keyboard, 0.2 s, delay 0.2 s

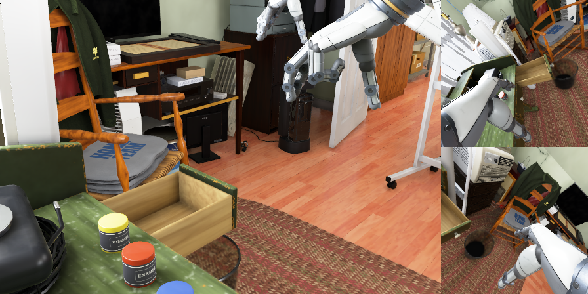R 155 147 1095, 0 100 0, -87 0 49, 96, tips 15 -12 123, 21 106 124, 4 106 125, -13 107 122, -28 104 102. L 166 166 611, 0 100 6, 92 2 -39, 96, tips 15 12 123, 24 -105 124, 6 -106 125, -10 -40 66, -21 -39 60. Camera 1217, 0 38 93, 100 -1 0

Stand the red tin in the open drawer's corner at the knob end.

L> a15 f10 s14 i2 q5 l1
